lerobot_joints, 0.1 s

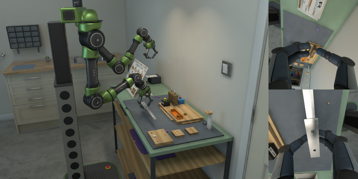R joints -22 -10 119 -15 -71 -158, 437 -108 79, 0 0 -100, -100 1 0, 24, tips 0 -21 144, 12 20 147, -12 20 147. L joints 0 32 116 -5 -108 -165, 603 214 358, 3 -12 -99, 97 26 0, 15, tips 0 16 130, 12 -15 131, -12 -16 130. Torso joints 705. Base. Camera -47 -1613 778, 24 91 -34, 96 -27 -3
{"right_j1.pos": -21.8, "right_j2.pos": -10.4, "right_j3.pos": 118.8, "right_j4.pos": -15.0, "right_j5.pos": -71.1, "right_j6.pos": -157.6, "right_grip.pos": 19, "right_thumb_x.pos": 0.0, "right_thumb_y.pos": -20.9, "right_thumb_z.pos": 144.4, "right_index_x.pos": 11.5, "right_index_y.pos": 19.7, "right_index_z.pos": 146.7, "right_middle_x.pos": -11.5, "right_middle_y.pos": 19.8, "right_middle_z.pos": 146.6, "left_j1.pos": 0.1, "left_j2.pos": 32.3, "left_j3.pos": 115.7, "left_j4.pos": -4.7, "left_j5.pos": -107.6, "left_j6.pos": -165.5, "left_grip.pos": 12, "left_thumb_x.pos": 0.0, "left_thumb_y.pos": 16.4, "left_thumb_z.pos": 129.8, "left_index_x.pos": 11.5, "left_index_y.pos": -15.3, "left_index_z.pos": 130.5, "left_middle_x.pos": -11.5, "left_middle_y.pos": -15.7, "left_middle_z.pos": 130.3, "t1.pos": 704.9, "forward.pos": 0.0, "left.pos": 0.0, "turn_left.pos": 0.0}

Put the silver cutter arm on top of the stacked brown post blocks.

{"right_j1.pos": -20.3, "right_j2.pos": -0.1, "right_j3.pos": 113.8, "right_j4.pos": -13.7, "right_j5.pos": -76.0, "right_j6.pos": -160.5, "right_grip.pos": 7, "right_thumb_x.pos": 0.0, "right_thumb_y.pos": 6.8, "right_thumb_z.pos": 131.6, "right_index_x.pos": 11.5, "right_index_y.pos": -3.5, "right_index_z.pos": 137.4, "right_middle_x.pos": -11.5, "right_middle_y.pos": -5.3, "right_middle_z.pos": 136.6, "left_j1.pos": 0.1, "left_j2.pos": 32.4, "left_j3.pos": 115.6, "left_j4.pos": -4.7, "left_j5.pos": -107.6, "left_j6.pos": -165.5, "left_grip.pos": 12, "left_thumb_x.pos": 0.0, "left_thumb_y.pos": 16.4, "left_thumb_z.pos": 129.8, "left_index_x.pos": 11.5, "left_index_y.pos": -15.8, "left_index_z.pos": 130.4, "left_middle_x.pos": -11.5, "left_middle_y.pos": -15.8, "left_middle_z.pos": 130.3, "t1.pos": 704.9, "forward.pos": 0.0, "left.pos": -0.1, "turn_left.pos": 0.0}
